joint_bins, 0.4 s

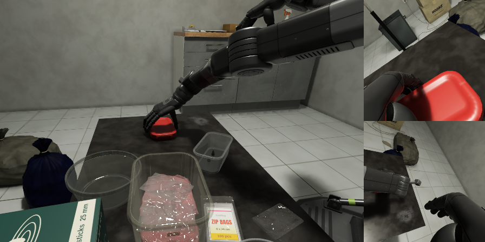R joints 124 30 -82 127 -108 99 -85, 466 -53 849, 0 0 -100, 100 0 0, 96, tips 15 -12 123, 21 106 124, 4 106 125, -13 107 122, -28 104 102. L joints 91 -4 -109 32 50 -62 106, 749 84 519, 11 -4 -99, -71 -71 -5, 96, tips 15 11 123, 21 -108 123, 4 -110 123, -12 -109 120, -28 -106 101. Torso joints 88. Camera 272 701 875, 49 -78 -39, -84 -54 2

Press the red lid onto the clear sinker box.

128 128 128 128 128 128 128 255 128 128 128 128 128 128 128 128 128 128 128 128 128 128 128 128 128 128 128 128 128 128 233 128 127 129 128 130 129 128 133 130 128 133 128 128 129 129 128
